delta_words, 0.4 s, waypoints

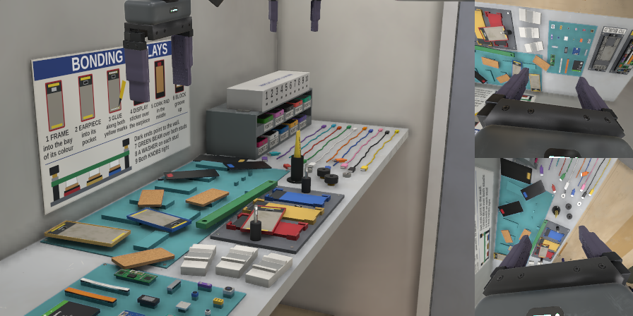R 140 94 1550, 0 100 0, 98 0 19, 94. L -109 136 889, 0 99 10, -49 9 -87, 94. Base. Camera 476, 0 27 96, 100 0 0

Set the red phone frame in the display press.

R right 0 tipaway 0 L right 10 down 8 away 4 tipaway 5 cw 6 B501500500
